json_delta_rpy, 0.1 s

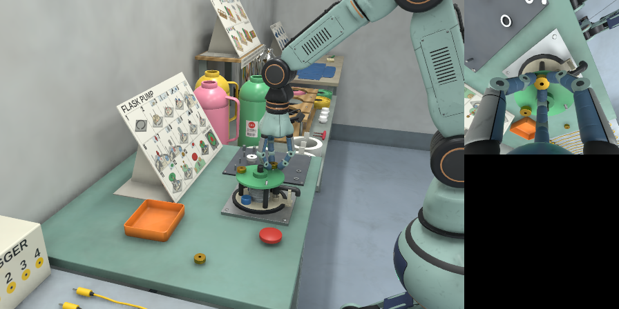R 388 -52 105, 1 0 -100, -41 91 0, 20, tips 0 -18 146, 17 8 147, -14 10 146. Base. Camera 222 915 568, 26 -87 -41, -96 -29 1

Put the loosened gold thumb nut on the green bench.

{"arm": {"rotation": {"roll": -0.3, "pitch": -0.2, "yaw": 12.7}, "grip": 0.04}}
